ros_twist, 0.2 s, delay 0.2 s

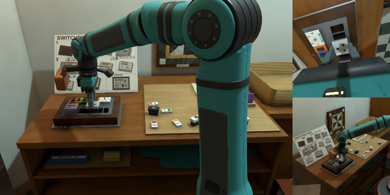R 449 468 858, 0 0 -100, -99 -15 0, 44. Camera -379 145 1318, 88 11 -46, 12 -99 -1

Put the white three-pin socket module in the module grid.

twist: {linear: {x: -0.010, y: 0.052, z: 0.036}, angular: {x: 0.00, y: 0.00, z: 0.00}}
gripper: {position: 0.034}
